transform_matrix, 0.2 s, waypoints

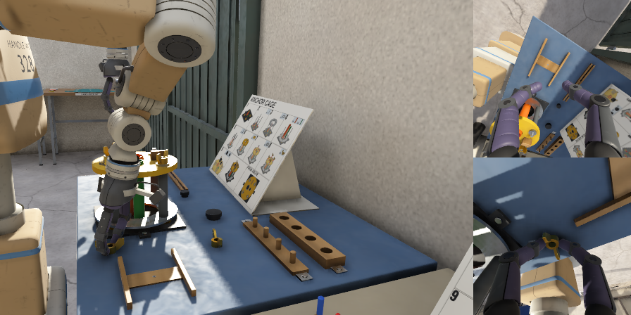R 223 -150 17, -17 12 -98, -57 -82 0, 19, tips 0 -18 146, 0 18 147. L 307 300 222, 0 0 -100, 87 50 0, 32, tips 0 25 146, 0 -24 147. Base. Camera 163 -864 367, 40 88 -24, 91 -41 3
right matrix: 0.806 -0.567 -0.167 0.223 -0.556 -0.823 0.115 -0.150 -0.203 0.000 -0.979 0.017; gripper: 0.019; thumb: 0.000 -0.018 0.146; index: 0.000 0.018 0.147
left matrix: -0.500 0.866 0.001 0.307 0.866 0.500 -0.002 0.300 -0.003 0.000 -1.000 0.222; gripper: 0.032; thumb: 0.000 0.025 0.146; index: 0.000 -0.024 0.147
base: 0.000 0.000 0.000

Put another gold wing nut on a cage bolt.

right gripper: 0.004; thumb: 0.000 -0.015 0.145; index: 0.000 0.013 0.145
left matrix: -0.500 0.866 0.001 0.307 0.866 0.500 -0.002 0.299 -0.003 0.000 -1.000 0.222; thumb: 0.000 0.024 0.146
